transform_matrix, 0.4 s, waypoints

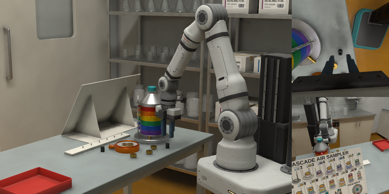R 108 -385 65, 0 0 -100, -23 97 0, 34. Base. Camera 1144 1181 621, -50 -84 -20, -86 51 0
matrix: -0.974 -0.225 0.004 0.108 -0.225 0.974 0.001 -0.385 -0.004 0.000 -1.000 0.065; gripper: 0.034
base: 0.000 0.000 0.000

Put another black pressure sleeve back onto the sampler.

matrix: -0.975 -0.223 0.004 0.107 -0.223 0.975 0.000 -0.384 -0.004 -0.001 -1.000 0.020; gripper: 0.030
